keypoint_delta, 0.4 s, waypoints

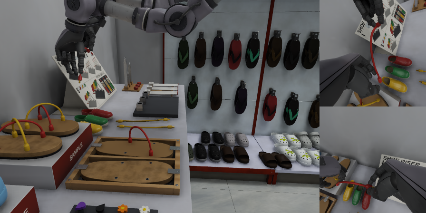R -292 96 957, 24 82 -52, -94 33 9, 0, tips 15 36 124, 21 56 126, 5 45 63, -12 43 56, -28 40 51. L -290 153 798, 12 96 -24, 75 -25 -62, 28, tips 15 -25 125, 22 -68 126, 5 -68 125, -11 -40 66, -27 -38 60. Base. Camera 390, 0 34 94, 100 0 0

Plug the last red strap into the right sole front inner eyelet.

R500500500t504517494i499482493m500500500r500500500l500500500 L510516506485502507509495488t500492500i499510500m500507500r500499499l500500500
